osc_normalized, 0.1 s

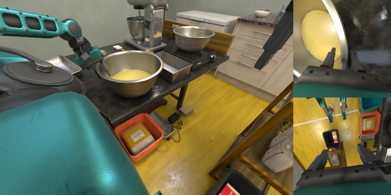R 344 40 335, 0 0 -100, 0 100 0, 94. L 234 574 108, 32 -13 -94, -87 35 -34, 42. Camera 91 65 420, 45 58 -68, 79 -62 0

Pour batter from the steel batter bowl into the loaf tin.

[0.000, 0.000, 0.000, 0.000, 0.000, 0.000, -1.00, 0.010, -0.004, -0.029, 0.000, 0.000, 0.000, 0.11]
